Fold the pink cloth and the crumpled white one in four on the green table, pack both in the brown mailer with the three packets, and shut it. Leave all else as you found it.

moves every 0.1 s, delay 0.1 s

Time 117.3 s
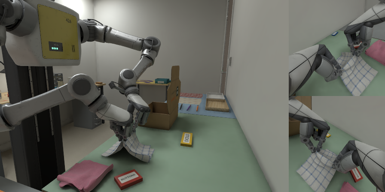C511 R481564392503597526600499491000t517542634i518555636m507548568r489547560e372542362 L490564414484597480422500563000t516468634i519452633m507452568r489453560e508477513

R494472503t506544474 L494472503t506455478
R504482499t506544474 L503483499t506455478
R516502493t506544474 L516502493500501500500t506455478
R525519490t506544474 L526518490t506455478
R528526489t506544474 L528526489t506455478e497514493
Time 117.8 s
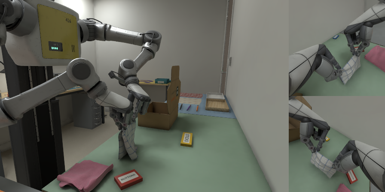C511 R483557391502597526600500491000t517542634i518555636m507548568r489547560e376540358 L492557413484597480423500563000t516468634i519452633m507452568r489453560e510468513

R528526489t506543474 L527527489t506455478e496516489
R527526489t506543474 L527526489t506455478e496516490
R528525489t506543474 L528525489t506455478
R529524488t506543474 L530524489t506455478
R531522487t506543474 L531521487t506455478
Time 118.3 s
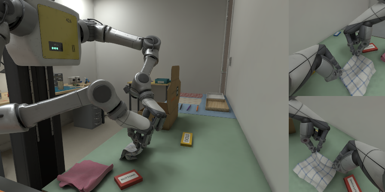C511 R499571385502597526600501491000t517542634i518555636m507548568r489547560e386539359 L508572406483597480423500564000t516468634i519452633m507452568r489453560e508476508

R532519487t506543474 L533519487t506455478
R530516488t506543474 L530516488t506455478e494511482
R518509493t506543474 L517508493t506455478
Rt506543474 Lt506455478
Rt506543474 Lt506455478
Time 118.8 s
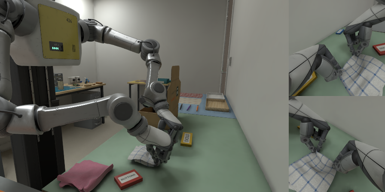C511 R513580379502597526600501491000t517542634i518555636m507548568r489547560e398536360 L522580400483597480423500564000t516468634i519452633m507452568r489453560e505482501

Rt506543474 L499499502t506455478
Rt506543474 Lt506455478
Rt506543474 Lt506455478
Rt506543474 L500500500t506455478
R500500501t506543474 L500500501t506455478
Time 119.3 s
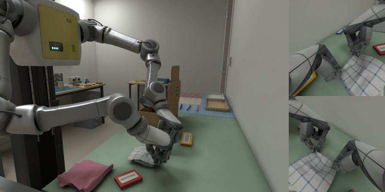C511 R513580379502597526600500491000t517542634i518555636m507548568r489547560e398537361 L522580401484597480423500563000t516468634i519452633m507452568r489453560e505483501

Rt506543474 L499500501t506455478
Rt506543474 Lt506455478
Rt506543474 Lt506455478
Rt506543475 Lt506456479
Rt505537480i508462476m500500501r500499501 Lt505461483i507531479m500500501r500501501
Rt500513494i502487493m500499506r500498505 Lt501481494i501506495m500501506r500502505
Rt497486500i499517500r500496508 Lt498506500i497475502m500499508r499500507
Rt496478500i498526500m500498509r500498507 Lt498513501i497468502m500501510r500502509
